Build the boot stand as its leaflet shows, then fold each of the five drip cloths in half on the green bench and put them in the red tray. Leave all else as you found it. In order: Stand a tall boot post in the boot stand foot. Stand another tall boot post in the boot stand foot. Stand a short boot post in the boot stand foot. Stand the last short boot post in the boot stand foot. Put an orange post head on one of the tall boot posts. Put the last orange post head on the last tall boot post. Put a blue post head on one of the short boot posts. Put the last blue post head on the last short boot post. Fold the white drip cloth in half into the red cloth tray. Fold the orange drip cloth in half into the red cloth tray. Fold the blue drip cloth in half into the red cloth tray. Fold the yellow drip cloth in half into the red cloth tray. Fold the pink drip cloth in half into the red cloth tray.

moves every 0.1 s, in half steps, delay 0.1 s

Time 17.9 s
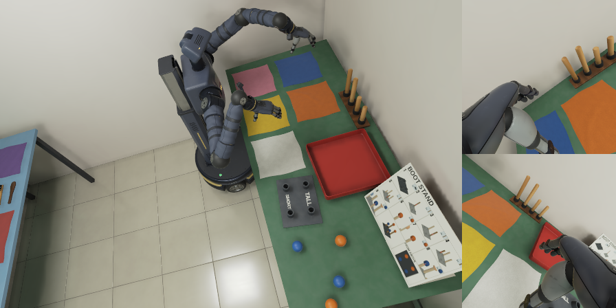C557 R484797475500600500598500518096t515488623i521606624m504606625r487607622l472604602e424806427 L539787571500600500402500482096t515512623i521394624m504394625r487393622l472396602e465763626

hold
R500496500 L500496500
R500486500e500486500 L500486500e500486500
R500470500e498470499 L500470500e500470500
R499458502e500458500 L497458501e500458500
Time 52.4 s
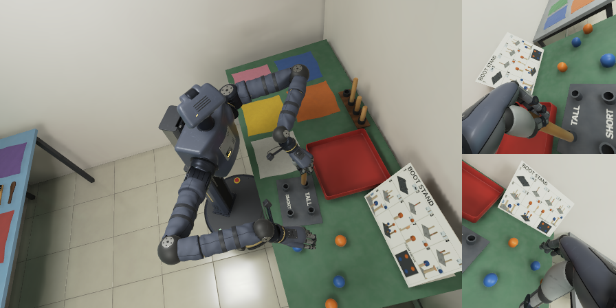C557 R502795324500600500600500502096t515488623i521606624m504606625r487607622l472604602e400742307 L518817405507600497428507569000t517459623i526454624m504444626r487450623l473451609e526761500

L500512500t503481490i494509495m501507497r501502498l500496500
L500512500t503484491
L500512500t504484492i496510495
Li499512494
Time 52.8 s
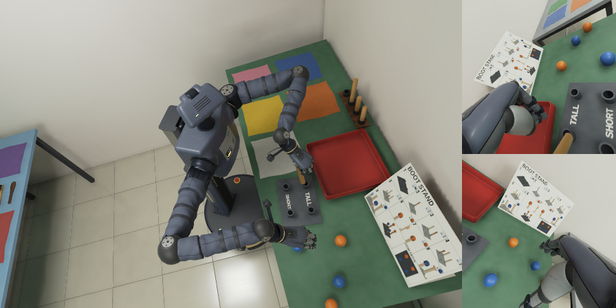C557 R502795324500600500600500502096t515488623i521606624m504606625r487607622l472604602e400742307 L518819405507600497428507570000t513449620i520453624m504448624r488453621l473448609e526762499

Lt507483491
hold
Lt504486492i499509496m500507497
L500500500t502494496i499504498m500505498r500498500
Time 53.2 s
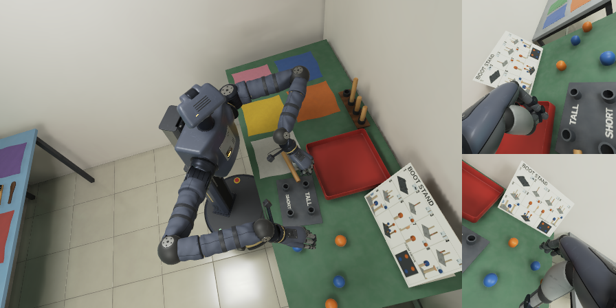C557 R502795324500600500600500502096t515488623i521606624m504606625r487607622l472604602e400742307 L518820405507600497428507570000t514449620i522455624m504447625r488453620l472447609e526763499

Lt500502501i499499501m499502500r499497501
Lt499509503i498495502m500500501
Lt499508502
Li500498501
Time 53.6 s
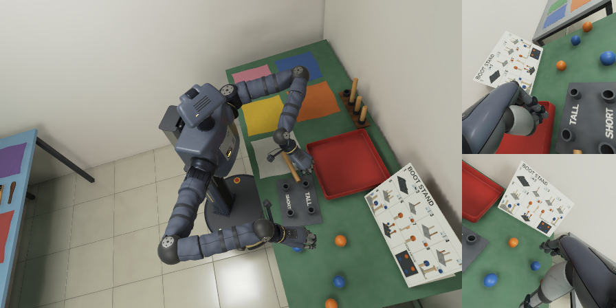C557 R502795324500600500600500502096t515488623i521606624m504606625r487607622l472604602e400742307 L519820405507600497428507570000t513450620i523453625m503448625r488450621l472447609e526763499

Li501498501
hold
Lt499506501i501497501
L499500502i502497501m500499500r500499500
L500498511t498512502i502491503m499493501r500493501l499494501
L504494523500502500500t498525503i504479505m499482502r500483501l498483502
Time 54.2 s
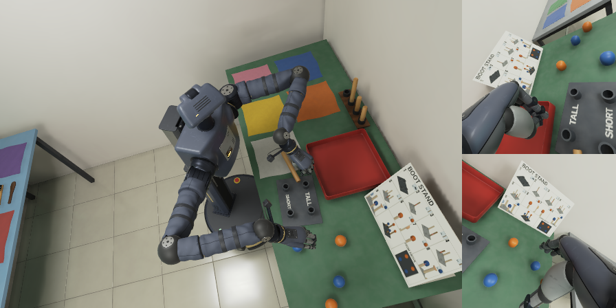C557 R502795324500600500600500502096t515488623i521606624m504606625r487607622l472604602e400742307 L518820405507600497428507570000t513452619i523453624m504448625r487450621l472447609e526763499

L507490539t498532503i502468504m499478502r499472501l498476501
L508486552501504503500t500525501i499476501m500479500r500478500l500481500
L509484567501506503500t501514501i499485499m501488499r501488499l501490499
L511480579501506503500t502506501i499491499m501493499r501495499l502493499
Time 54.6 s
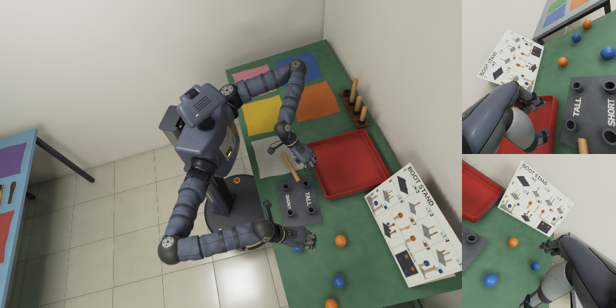C557 R502795324500600500600500502096t515488623i521606624m504606625r487607622l472604602e400742307 L520818414506600497430506571043t511484622i525426630m503424627r487423622l471424610e525762509

L512480586501506503500i498494498
L514480589501506503500t502500500i498495498
L514478589501506503500t501499500i498498498
L514478589503506503500i499502498
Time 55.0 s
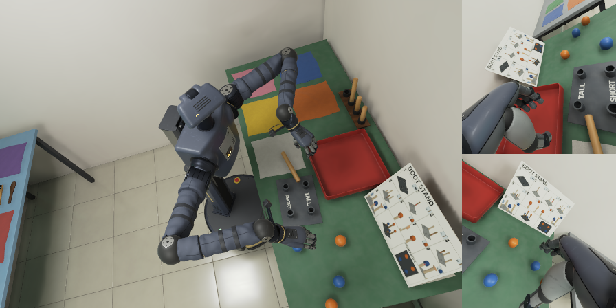C557 R502795324500600500600500502096t515488623i521606624m504606625r487607622l472604602e400742307 L522814430505600498433505574053t513487623i523419628m503420626r488420622l472419610e516762530

L514480589503506503500t501499501
L514478589501506503500
L512478588501506503500i499501499m501501499
L514480589503506503500
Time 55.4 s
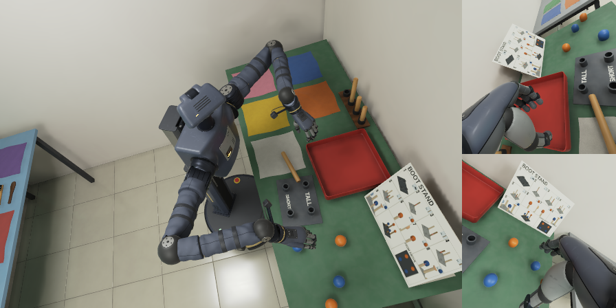C557 R502795324500600500600500502096t515488623i521606624m504606625r487607622l472604602e400742307 L525809452503600498437503577051t514486624i522421626m504420626r488420622l472418610e501764550

L514480587503506503500i499500500
L514480582501506503500
L511482573
L509486561502504501500
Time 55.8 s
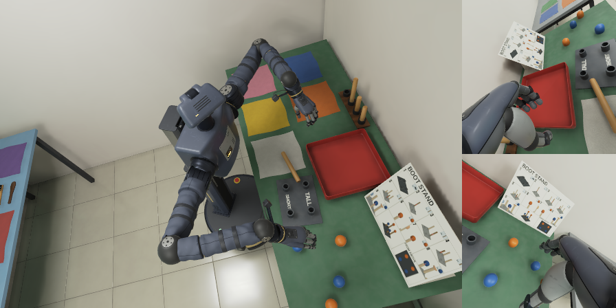C557 R502795324500600500600500502096t515488623i521606624m504606625r487607622l472604602e400742307 L528805470501600499440501580050t514486624i521421626m504421625r488420622l472418610e484768563

L508490546
L505492532502502501500
L503494516
L502498505502500501500
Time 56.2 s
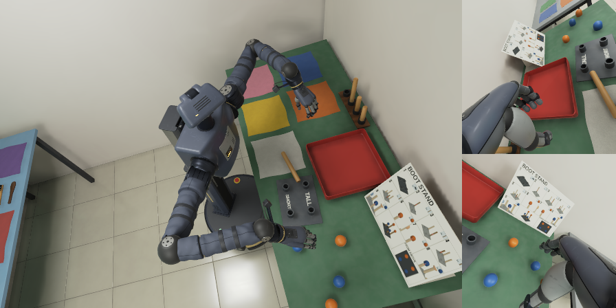C557 R502795324500600500600500502096t515488623i521606624m504606625r487607622l472604602e400742307 L529803479501600500441501581050t514486624i521421626m504421625r488420622l472418610e476770567

hold
hold
hold
R499500497
R497504492500502500500
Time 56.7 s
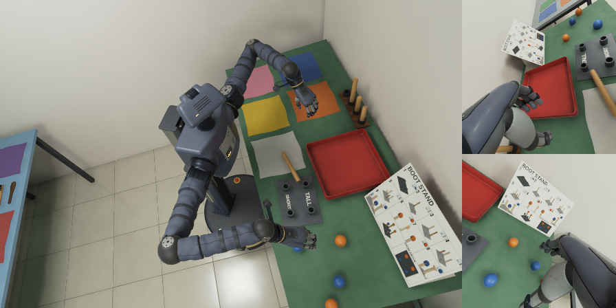C557 R502795324500600500600500502096t515488623i521606624m504606625r487607622l472604602e400742307 L529803479500600500441500581050t514486624i521421626m504421625r488420622l472418610e476770567

R493508485503506499500
R488514476504510500500
R483522470507512498500
R479528464507514498500e475538493
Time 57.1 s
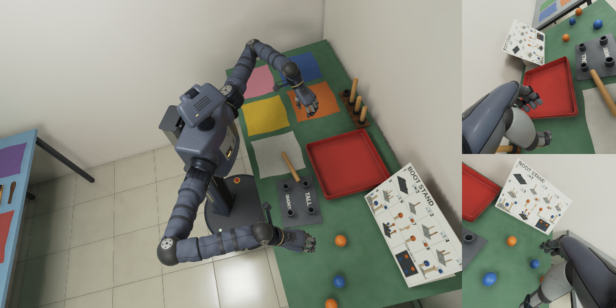C557 R502796322501600501600500500096t515488623i521606624m504606625r487607622l472604602e398745306 L529803479500600500441500581050t514486624i521421626m504421625r488420622l472418610e476770567

R478536462507516498500e471544493
R478544462509516499500e469554492
R478554468513518499500e471566493
R480564473515518499500e474574495
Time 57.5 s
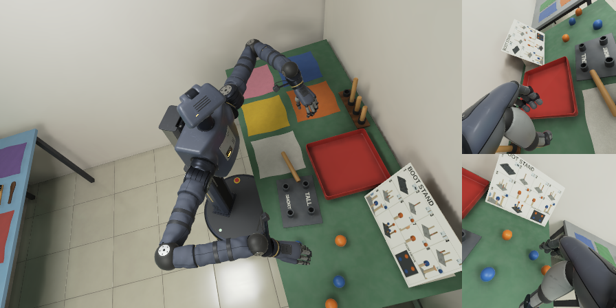C557 R497804314502600508599499487096t515488623i521606624m504606625r487607622l472604602e392755304 L529803479500600500441500581050t514486624i521421626m504421625r488420622l472418610e476770567

R484574485515516499500e480584497
R490582498517514500500e487594500 Le500498500
R500588517520512499500e494602504
R513592535522508500500e510606508
